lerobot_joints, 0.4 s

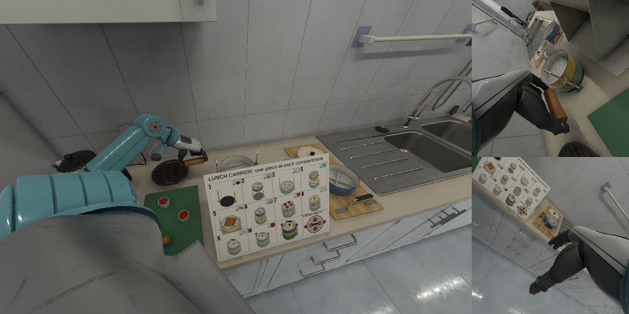R joints 86 73 -70 91 110 -73 -39, 478 -376 321, 0 0 -100, 57 82 0, 92, tips 15 -7 124, 24 100 126, 7 100 126. L joints -27 48 47 111 73 -73 -41, 331 530 170, 8 18 -98, -90 44 1, 56, tips 15 1 124, 15 -94 126, 6 -44 66. Torso joints 375. Base. Head 46 41. Camera 105 60 626, 52 54 -66, 72 -70 0
{"right_j1.pos": 86.5, "right_j2.pos": 73.1, "right_j3.pos": -69.5, "right_j4.pos": 90.6, "right_j5.pos": 110.4, "right_j6.pos": -73.5, "right_j7.pos": -38.9, "right_grip.pos": 96, "right_thumb_x.pos": 15.3, "right_thumb_y.pos": -7.0, "right_thumb_z.pos": 124.5, "right_index_x.pos": 24.3, "right_index_y.pos": 100.0, "right_index_z.pos": 125.6, "right_middle_x.pos": 6.7, "right_middle_y.pos": 100.4, "right_middle_z.pos": 125.7, "left_j1.pos": -26.6, "left_j2.pos": 48.1, "left_j3.pos": 46.8, "left_j4.pos": 111.3, "left_j5.pos": 73.3, "left_j6.pos": -72.8, "left_j7.pos": -41.1, "left_grip.pos": 58, "left_thumb_x.pos": 15.3, "left_thumb_y.pos": 1.3, "left_thumb_z.pos": 124.4, "left_index_x.pos": 15.2, "left_index_y.pos": -94.4, "left_index_z.pos": 126.2, "left_middle_x.pos": 6.2, "left_middle_y.pos": -44.5, "left_middle_z.pos": 66.3, "t1.pos": 375.0, "forward.pos": 0.0, "left.pos": 0.0, "turn_left.pos": 0.0, "pan.pos": 45.7, "tilt.pos": 41.3}

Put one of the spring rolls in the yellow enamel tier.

{"right_j1.pos": 86.4, "right_j2.pos": 73.1, "right_j3.pos": -69.5, "right_j4.pos": 90.6, "right_j5.pos": 110.5, "right_j6.pos": -73.4, "right_j7.pos": -39.0, "right_grip.pos": 96, "right_thumb_x.pos": 15.4, "right_thumb_y.pos": -6.9, "right_thumb_z.pos": 124.5, "right_index_x.pos": 24.2, "right_index_y.pos": 99.9, "right_index_z.pos": 125.6, "right_middle_x.pos": 6.6, "right_middle_y.pos": 100.6, "right_middle_z.pos": 125.7, "left_j1.pos": -7.8, "left_j2.pos": 60.2, "left_j3.pos": 21.7, "left_j4.pos": 107.2, "left_j5.pos": 68.0, "left_j6.pos": -66.9, "left_j7.pos": -25.2, "left_grip.pos": 41, "left_thumb_x.pos": 15.5, "left_thumb_y.pos": -2.9, "left_thumb_z.pos": 124.6, "left_index_x.pos": 15.2, "left_index_y.pos": -90.8, "left_index_z.pos": 126.2, "left_middle_x.pos": 6.2, "left_middle_y.pos": -44.6, "left_middle_z.pos": 66.3, "t1.pos": 375.0, "forward.pos": 0.0, "left.pos": -0.2, "turn_left.pos": 0.0, "pan.pos": 45.6, "tilt.pos": 41.3}
